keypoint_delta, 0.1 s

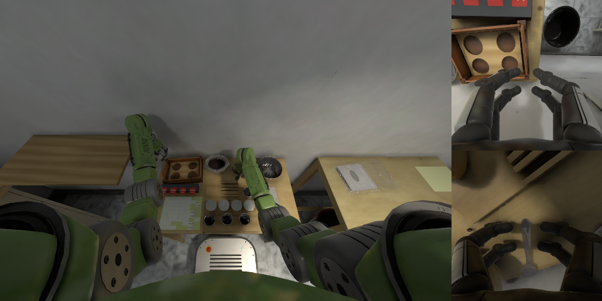R 112 851 415, 6 99 11, -86 0 52, 38, tips 18 -27 131, 18 27 130, -18 25 131, -18 -25 131. L -365 702 449, 0 100 0, -100 0 1, 19, tips 18 17 146, 18 -17 146, -18 -17 147, -18 17 146. Base. Head 0 55. Camera 851, 0 82 57, 100 0 0

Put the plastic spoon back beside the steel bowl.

R500502499492500505510501494t500506498i500493498m500492497r500508497 L501500500495500499504500499t500502500i500498500m500498500r500502500 B500500500
